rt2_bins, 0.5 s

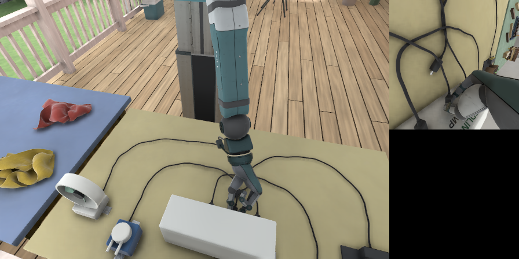R 661 276 53, 74 -29 -60, -1 90 -44, 1, tips 18 36 124, 16 59 125, 7 45 63. Camera 936 267 646, -66 -22 -72, -27 96 -5

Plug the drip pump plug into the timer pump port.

0 131 126 129 128 128 126 255 128 128 128 128 128 128 128 128 128
